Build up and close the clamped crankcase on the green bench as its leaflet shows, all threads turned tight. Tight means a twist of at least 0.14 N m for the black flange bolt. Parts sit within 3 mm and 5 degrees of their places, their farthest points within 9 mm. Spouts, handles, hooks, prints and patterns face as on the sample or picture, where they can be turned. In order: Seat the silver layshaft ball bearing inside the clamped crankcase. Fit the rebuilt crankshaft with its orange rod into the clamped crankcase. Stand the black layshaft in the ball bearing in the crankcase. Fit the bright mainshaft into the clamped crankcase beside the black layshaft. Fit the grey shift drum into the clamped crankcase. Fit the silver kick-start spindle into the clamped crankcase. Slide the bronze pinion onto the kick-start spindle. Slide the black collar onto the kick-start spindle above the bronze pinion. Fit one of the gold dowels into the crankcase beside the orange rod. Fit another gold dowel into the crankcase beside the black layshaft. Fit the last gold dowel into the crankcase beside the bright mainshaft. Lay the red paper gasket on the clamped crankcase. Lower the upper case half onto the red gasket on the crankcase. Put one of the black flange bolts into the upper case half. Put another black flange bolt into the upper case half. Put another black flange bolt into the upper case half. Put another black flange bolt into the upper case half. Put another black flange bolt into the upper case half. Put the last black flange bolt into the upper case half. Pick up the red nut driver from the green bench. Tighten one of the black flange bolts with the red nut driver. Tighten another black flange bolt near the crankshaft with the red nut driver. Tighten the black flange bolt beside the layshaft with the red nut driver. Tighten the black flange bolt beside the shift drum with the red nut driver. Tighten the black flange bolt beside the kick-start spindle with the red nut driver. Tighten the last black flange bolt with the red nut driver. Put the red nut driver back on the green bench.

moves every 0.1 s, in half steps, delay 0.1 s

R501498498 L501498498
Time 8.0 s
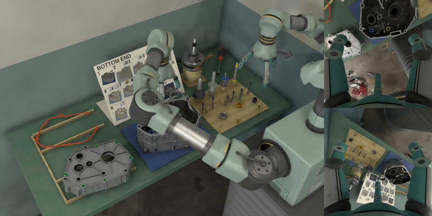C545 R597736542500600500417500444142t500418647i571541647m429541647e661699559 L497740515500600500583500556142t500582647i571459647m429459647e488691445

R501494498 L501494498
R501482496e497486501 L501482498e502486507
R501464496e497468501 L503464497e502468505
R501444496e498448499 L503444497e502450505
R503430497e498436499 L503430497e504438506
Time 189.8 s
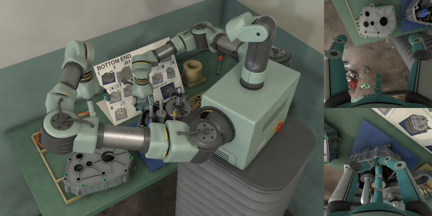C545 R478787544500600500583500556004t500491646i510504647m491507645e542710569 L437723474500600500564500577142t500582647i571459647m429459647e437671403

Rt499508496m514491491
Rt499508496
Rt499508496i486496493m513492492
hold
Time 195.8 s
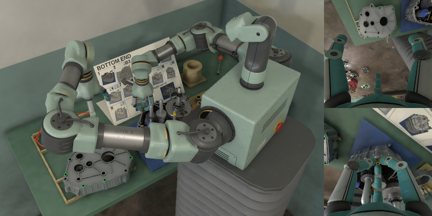C545 R478787543500600500583500556008t500488646i510506647m489506646e541710568 L437723474500600500564500577142t500582647i571459647m429459647e437671403

Rt500501500i498499499m501500500
Rt500504498i494496497m505498497
Rt500508496i489494494m508495494
Rt500508496
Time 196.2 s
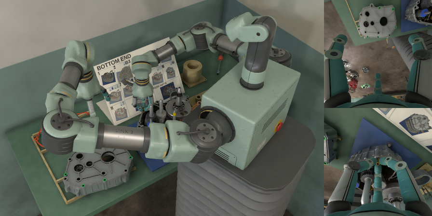C545 R478788543500600500583500556006t500489647i510506647m491505646e541710569 L437723474500600500564500577142t500582647i571459647m429459647e437671403

R503492499e501506498
R503486497t500506497i493496496m506497497
R503482497
R503480497
hold
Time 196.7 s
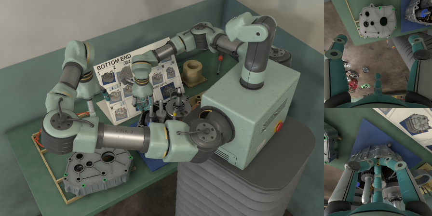C545 R478787543500600500583500556006t500489646i509505646m490505646e541710569 L437723474500600500564500577142t500582647i571459647m429459647e437671403

R503490499
hold
hold
hold
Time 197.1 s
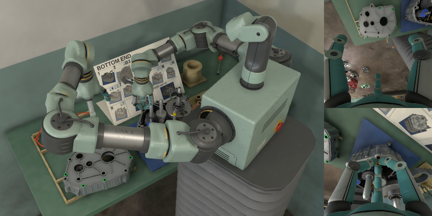C545 R478785543500600500583500556006t500489646i509505646m490505646e541709569 L437723474500600500564500577142t500582647i571459647m429459647e437671403

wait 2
R504500501496500501500
R503502503491500501500
R502504505487500502500
R502504505487500502500
R502504505489500500500
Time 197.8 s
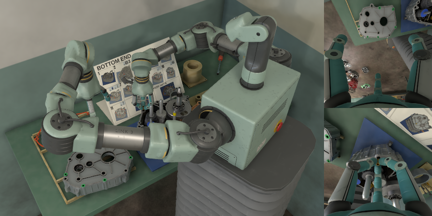C545 R478785543500600496583502556006t500489646i509505646m490505646e542710569 L437723474500600500564500577142t500582647i571459647m429459647e437671403

hold
hold
Ri494496497m506495496
hold
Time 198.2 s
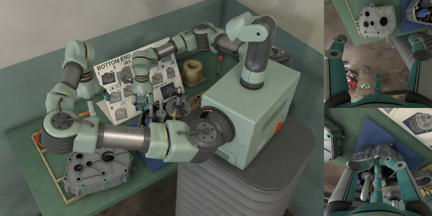C545 R477786544500600492583504556006t500489646i509505646m490505646e543711570 L437723474500600500564500577142t500582647i571459647m429459647e437671403

hold
hold
R503500499
R503502497
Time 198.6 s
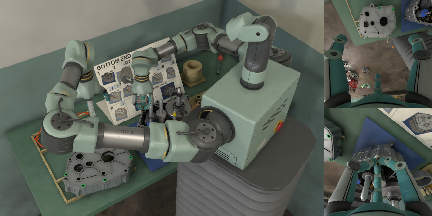C545 R477786544500600492583505556006t500489646i509505646m490505646e543711570 L437723474500600500564500577142t500582647i571459647m429459647e437671403

R503504497
R504504499
R504504499500492500500
R504502501500484500500
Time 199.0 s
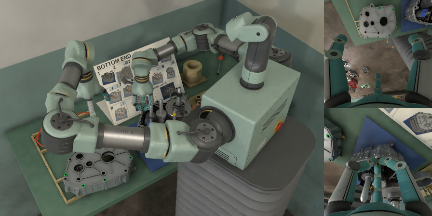C545 R477787543500600492583505556006t500489646i509505646m490505646e543712569 L437723474500600500564500577142t500582647i571459647m429459647e437671403

R503502499500478500500
R503500499500478500500
R503500499500490500500
R504502499500506500500m506497497
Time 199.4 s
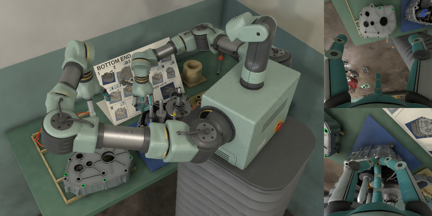C545 R477788543501600492576504565006t500489646i509505646m490505646e542711569 L437723474500600500564500577142t500582647i571459647m429459647e437671403

R504502499499518502500
R504504499499522502500
R504502501500518500500t500507497i492495496m508496496
Rt500507496i491494495m509495495
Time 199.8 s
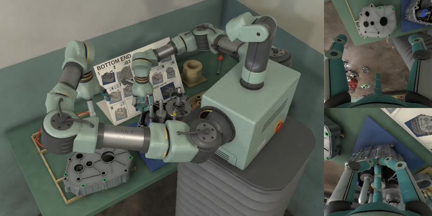C545 R477788543500600491582505558005t500490646i509505646m491505646e543712569 L437723474500600500564500577142t500582647i571459647m429459647e437671403

Rt500508496i490494495
hold
hold
hold
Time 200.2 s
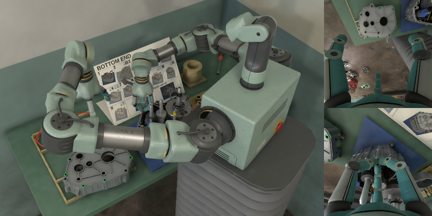C545 R477788544500600492583504556005t500490646i509505646m491505646e543712569 L437723474500600500564500577142t500582647i571459647m429459647e437671403

hold
R504502499
R505504498
R507506498
R506508500
R506506500
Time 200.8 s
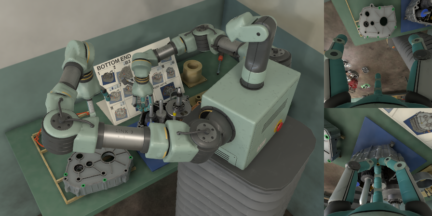C545 R477789544500600492583505556005t500490646i509505647m490505646e543712569 L437723474500600500564500577142t500582647i571459647m429459647e437671403

hold
hold
R504500499
R504498499t500506497i493497496m507496496
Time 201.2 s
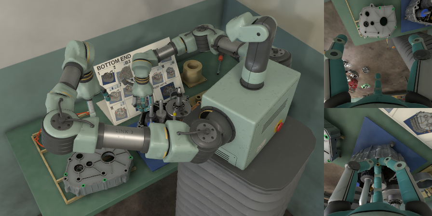C545 R478789544500600492583505556005t500490646i509505646m490505646e543713569 L437723473500600500564500577142t500582647i571459647m429459647e437671403

R504496499t500502499i497499499m503499499
R504494499t500499500i501500500m499500500
R504488499502500501500t500498500i502501500m498501500
R504480499506500500500t500497500i503501500m497502500
R503472497513500500500t500497500i502502500
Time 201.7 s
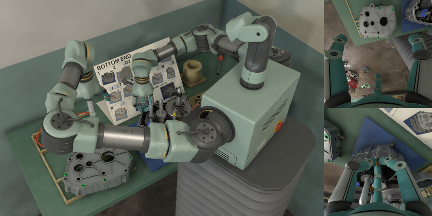C545 R478788544500600492583504556009t500487646i511506647m489506646e543712569 L437723474500600500564500577142t500582647i571459647m429459647e437671403

R501468496516500502500t500498500i503502500
Rt500498500
R503484499508500501500m499501500
Ri501501500
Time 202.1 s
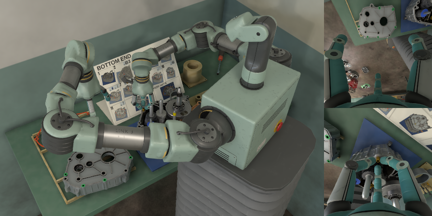C545 R478785543500600499583501556014t500485646i513507647m487507646e542709569 L437723474500600500564500577142t500582647i571459647m429459647e437671403

hold
hold
R503498499
hold
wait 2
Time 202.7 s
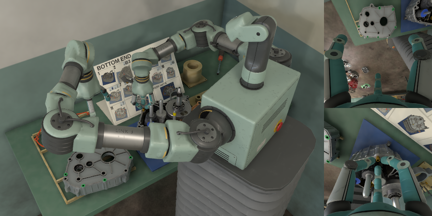C545 R478784543500600500583500556016t500484646i514508647m486508646e542708569 L437723474500600500564500577142t500582647i571459647m429459647e437671403

Rt500503501i496498500m503499501
Rt500504501i495497500m503498501
Rt500505500i495497500m504498500
Rt500506500i495497500m505497500
Rt500506500i495497500m505497500
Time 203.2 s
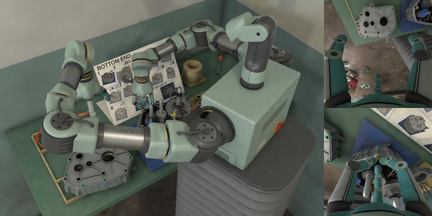C545 R478784543500600500583500556009t500488647i510506647m489507647e542708569 L437723474500600500564500577142t500582647i571459647m429459647e437671403

Rt500505500i495497500m505497500
Ri497498499
R504502499t500505497i493496496m506496496
R504506499t500506497m506496496
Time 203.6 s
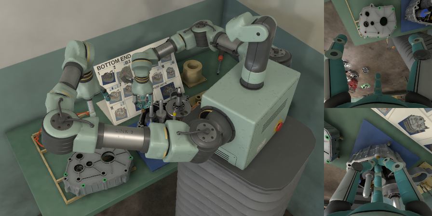C545 R478784543500600500583500556000t500492648i507504648m493504648e542708569 L437723474500600500564500577142t500582647i571459647m429459647e437671403

R504508499
R504508499
R504506499
R504506499
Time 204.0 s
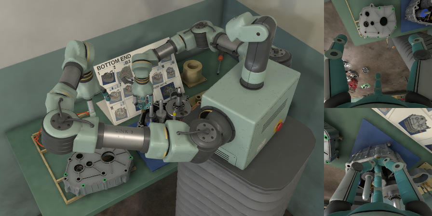C545 R478786543500600500583500556000t500493647i506504647m493504647e542709569 L437723474500600500564500577142t500582647i571459647m429459647e437671403

hold
Rt500513493i483490489m516491490
Rt500522486i474485479m526485479
Rt500527481i468481470m532482471
hold
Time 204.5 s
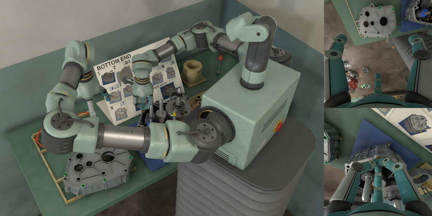C545 R478786543500600500583500556000t500495646i505504647m495504646e542709569 L437723474500600500564500577142t500582647i571459647m429459647e437671403

Ri468481471
hold
hold
R503504499
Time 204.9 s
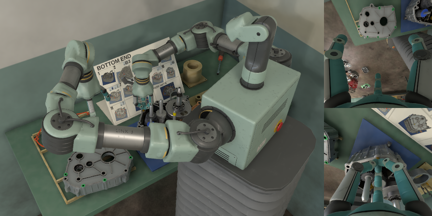C545 R478786543500600500583500556000t500495646i505504647m495504646e542709569 L437723474500600500564500577142t500582647i571459647m429459647e437671403

R503506499
hold
R504508499
hold
hold
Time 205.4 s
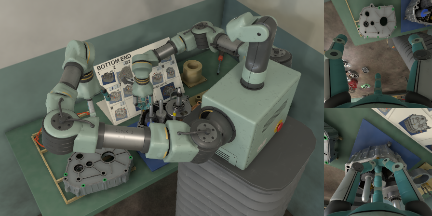C545 R478786543500600500583500556000t500495646i505504646m495504646e542709569 L437723473500600500564500577142t500582647i571459647m429459647e437671403

R504508499
R504510499
R504512499
R504512499
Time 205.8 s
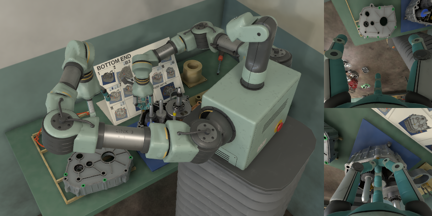C545 R478786543500600500583500556000t500495646i505504646m495504646e542709569 L437723473500600500564500577142t500582647i571459647m429459647e437671403

hold
R504512499
hold
hold
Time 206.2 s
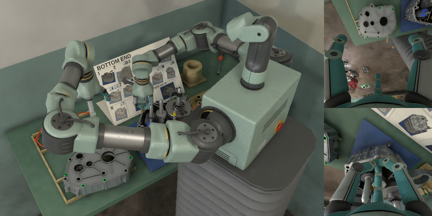C545 R478787544500600500583500556000t500495646i505504647m495504646e542710569 L437723473500600500564500577142t500582647i571459647m429459647e437671404

R504512499
R505514498
R505516498
R505518498
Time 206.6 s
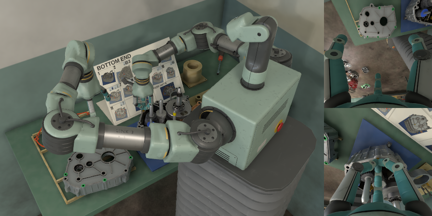C545 R478787543499600500583500556000t500495646i505504646m495504646e542710569 L437723473500600500564500577142t500582647i571459647m429459647e437671404

hold
R507514498
hold
hold
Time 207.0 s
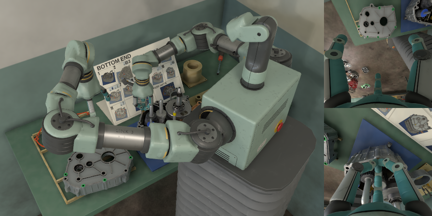C545 R478787543499600500583500556000t500495646i505504647m495504646e542710569 L437723474500600500564500577142t500582647i571459647m429459647e437671404

R505504498
R503496499t500525483i469481472m530482473
R503488499t500517488i477486480m522486481
R503480499t500501496i494496494m505496494
R503474497t500490500i508504500m493504500
R503472499t500490501i509505501m492505501
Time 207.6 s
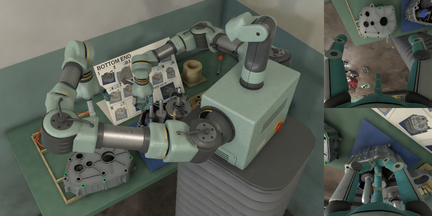C545 R477786543500600500583500556000t500491645i507504645m493504645e541709569 L437723474500600500564500577142t500582647i571459647m429459647e437671403

hold
R502486501
Rm498501500
hold
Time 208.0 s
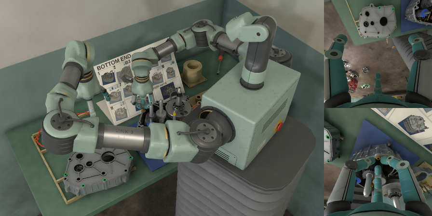C545 R477783543500600500583500556016t500484647i514508647m487508647e541708569 L437723473500600500564500577142t500582647i571459647m429459647e437671403

hold
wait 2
R504484499
R510470502500498500500
R534458517498494499500
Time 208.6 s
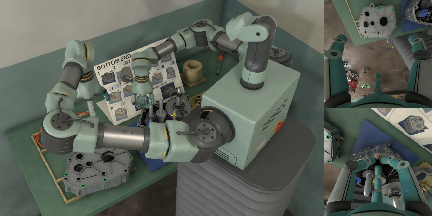C545 R477783543500600500583500556017t500484647i514508647m486508646e541707569 L437723474500600500564500577142t500582647i571459647m429459647e437671403

R563454531496490499500
R596464552495484496500
R618478562493480495500
R630492569493478495500
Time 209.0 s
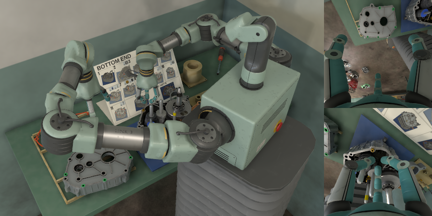C545 R487776548501600499580500561017t500484647i514508647m486508646e553702577 L437723474500600500564500577142t500582647i571459647m429459647e437671403

R634502570491478497500
R635508568491478497500
R635514568491478497500
R636516566493478495500
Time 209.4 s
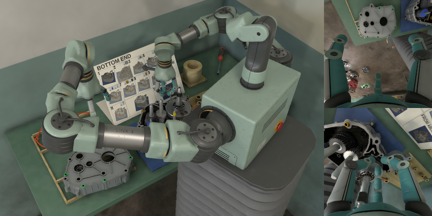C545 R504777558503600495573502569017t500484647i514508647m486508646e568700584 L437723474500600500564500577142t500582647i571459647m429459647e437671403

R636518566493478495500
R634522566491478497500
R634524566491478497500
R634526564491476497500
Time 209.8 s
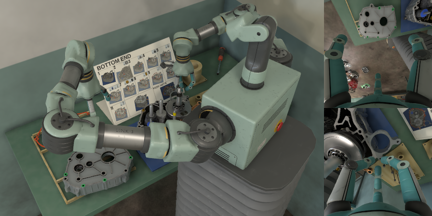C545 R525780569506599491564503577017t500484647i514508647m486508646e588699588 L437723474500600500564500577142t500582647i571459647m429459647e437671403

R634528564492476497500
R634530564492476499500
R633532561492478499500
R633532561490478498500
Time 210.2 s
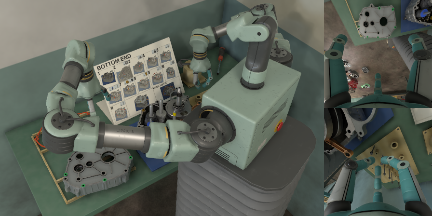C545 R546784579508599487554507584017t500484647i514508647m486508646e607699587 L437723474500600500564500577142t500582647i571459647m429459647e437671403

R631536560490478498500
R631540560492478499500
R626548557492478499500
R608556548494482500500
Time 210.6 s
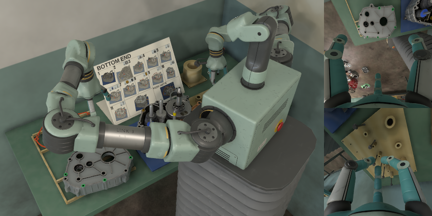C545 R566790589510598483544511589017t500484647i514508647m486508646e621700584 L437723474500600500564500577142t500582647i571459647m429459647e437671403

R583564536494486498500
R552570521496490499500
R526570510
R510560502
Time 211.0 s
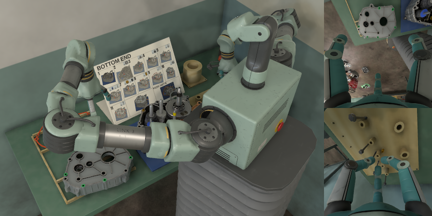C545 R582802596512597480536515592017t500484647i514508647m486508646e625704582 L437723474500600500564500577142t500582647i571459647m429459647e437671404

R504548499
R501530496
hold
hold
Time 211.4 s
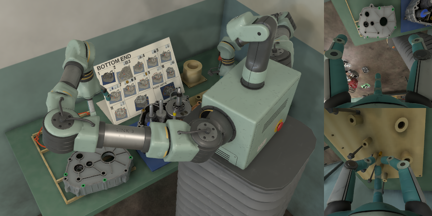C545 R582809596513597480535515593017t500484647i514508647m486508646e623706583 L437723474500600500564500577142t500582647i571459647m429459647e437671404

R501500498
hold
hold
hold
hold
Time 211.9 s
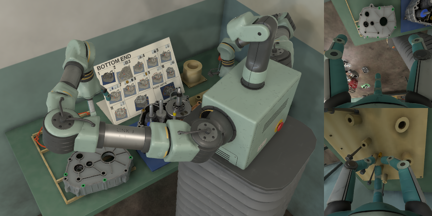C545 R582810596513597480535515593017t500484647i514508647m486508646e623707583 L437723474500600500564500577142t500582647i571459647m429459647e437671404

hold
R499496496
R498496495
hold
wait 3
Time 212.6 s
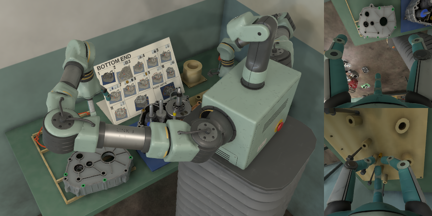C545 R582810596513597480535515593017t500484647i514508647m486508646e623707583 L437723474500600500564500577142t500582647i571459647m429459647e437671404

R499502497
R499508497
R499514496
R501516496
R501518496
